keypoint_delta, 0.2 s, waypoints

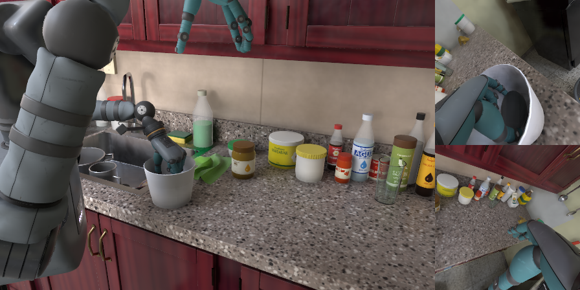R -11 52 645, 0 100 0, 96 0 29, 96, tips 15 -12 123, 21 106 124, 4 106 125, -13 107 122, -28 104 102. L -143 460 889, 0 100 0, -78 0 62, 48, tips 15 -4 125, 15 -90 126, 7 -45 63, -10 -43 56, -22 -42 51. Camera 1448, 0 36 93, 100 0 0

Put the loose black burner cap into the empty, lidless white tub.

R500500500499500500499500500 L501526500512499491488499510t501486500i501513500m500500500r500500500l501501501
